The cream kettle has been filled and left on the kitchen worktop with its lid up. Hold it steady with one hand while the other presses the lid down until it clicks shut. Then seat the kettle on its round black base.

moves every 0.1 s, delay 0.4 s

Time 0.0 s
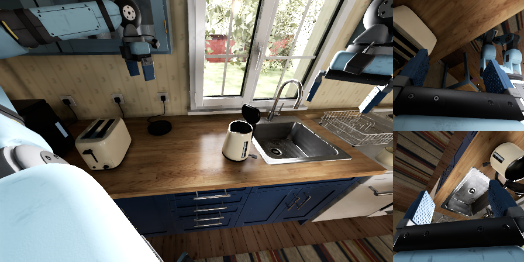C537 R589537327500600500423500564094e632524244 L447535382500600500577500436094e364506329

hold
Le500506503
L500500500e499515507
Le500519510
L500501500500500500460e500518509
L501506497501499500460e498509502
L502512493502498500477e495499494
L503521487504496499500e491502490
L504530482506494499500e488512490
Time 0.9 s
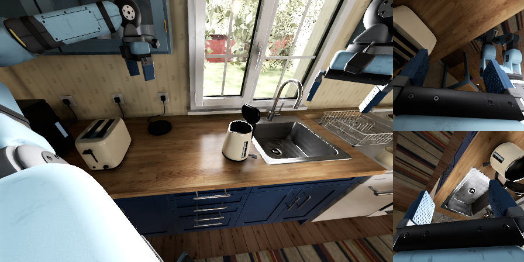C537 R589537327500600500423500564094e632524244 L447535382500600500577500436073e364514332

L507539478508493499500e489512490
L511543476509492498500e491507490
L516544475509491498500e494510497
L520542475509491498500e502513507
L524539478509492498500
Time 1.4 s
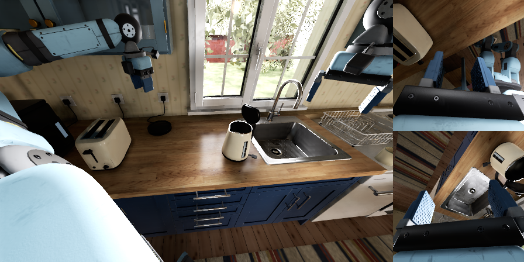C537 R589537327500600500423500564094e632524244 L450549375501600510583505444050e359517328

L527536481508493499500
L526530485506494499500
L522524490505494499500e526584531
L521520491505494499500e530565524
L526519489506495499500e536551523
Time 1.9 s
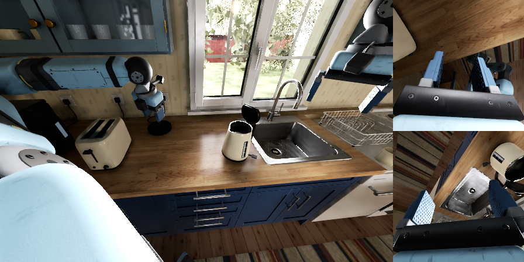C537 R588537327500600500423500564094e632524244 L461571362501596527591511459050e362531336

L535523487508493499500e545548526
L543526488509492498500e555541528
L547526490509492498500e561532527
L548523492509492499500e562518527
L549520492509492498500e563498527
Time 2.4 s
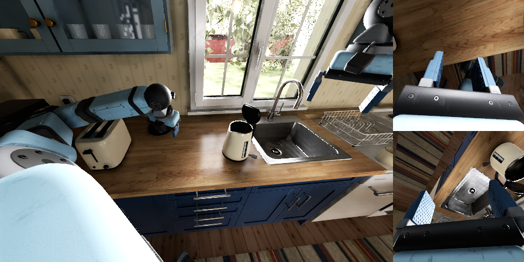C537 R589537327500600500423500564094e633524244 L476584356499592539595513472050e381567351

L550518494509491498500e562483528
L551517497509491498500e566477524
L552516500509492498500e565477519
L552515501509492498500e565479513
L552513503508492498500e566480506
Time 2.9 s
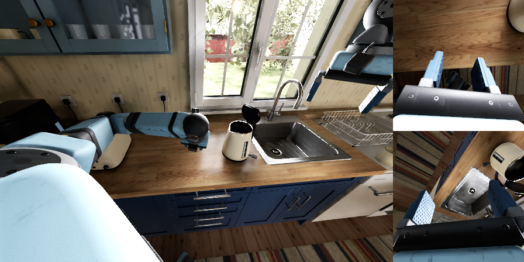C537 R589537327500600500423500564094e632524244 L503596351494584554599513491050e416573366

L552511505508492499500e565476502
L552510507508492498500e563471498
L552509509508492498500e562469493
L552508512508492498500e562470487
L551507514509491498500e561470482
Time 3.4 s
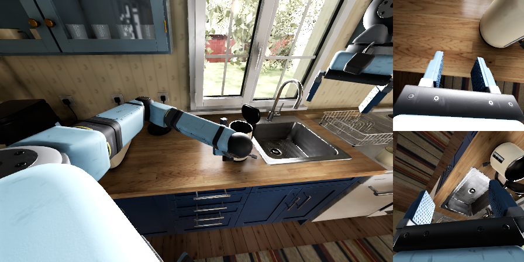C537 R589537327500600500423500564094e632524244 L532604353486573567599510509050e453560372

L550506517508491498500e559472478
L550506520508492498500e552486476
Re500501499 L548505524507493498500e544502476
Re500500500 L546505527507493498500e538510476
L543506531506494498500e536514475
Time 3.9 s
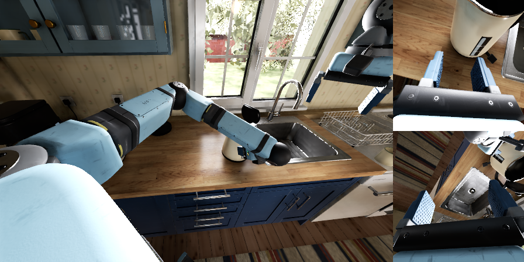C537 R589538327500600500423500564094e632525244 L561609360476560576596504527050e487544364

L539506535504496499500e530515476
L533506539502498500500e525517478
L523508541501499500500e519519482
L513510540e510521488
L503511536e505515494
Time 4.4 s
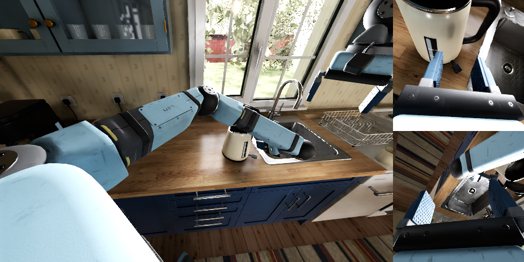C537 R589537327500600500423500564094e632525244 L586610377467550580592496540050e509548350

L496512528e499509499
L493510518e496506503
L494508510e495505504
L497504505
hold
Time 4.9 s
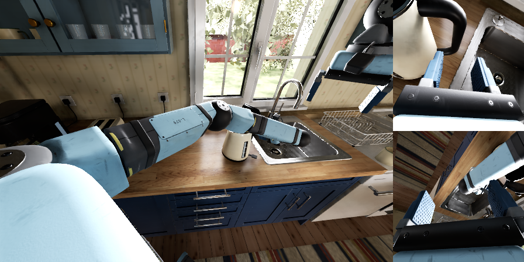C537 R589537327500600500423500564094e632524244 L593613396466548581591495541050e516556343

hold
hold
hold
L497502504
L493503510
L489504517
